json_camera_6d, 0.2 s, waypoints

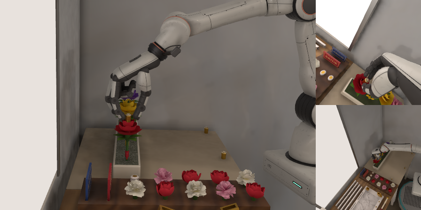R -88 25 1306, -5 97 24, -99 -2 -12, 23, tips 22 44 177, 34 88 178, 9 89 178, -14 57 93, -30 55 84. Base. Camera 553, 5 -97 -24
{"arm": {"position": [-0.088, 0.025, 1.306], "rotation": [0.107, 0.245, -0.963, -0.993, -0.021, -0.116], "gripper": 0.023, "thumb": [0.022, 0.044, 0.177], "index": [0.034, 0.088, 0.178], "middle": [0.009, 0.089, 0.178], "ring": [-0.014, 0.057, 0.093], "little": [-0.030, 0.055, 0.084]}, "base": [0.000, 0.000, 0.000]}

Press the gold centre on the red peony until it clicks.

{"arm": {"position": [-0.088, 0.021, 1.305], "rotation": [0.107, 0.245, -0.963, -0.993, -0.021, -0.116], "gripper": 0.023, "thumb": [0.022, 0.044, 0.177], "index": [0.034, 0.088, 0.178], "middle": [0.009, 0.089, 0.178], "ring": [-0.014, 0.057, 0.094], "little": [-0.030, 0.055, 0.084]}, "base": [-0.001, 0.000, 0.000]}
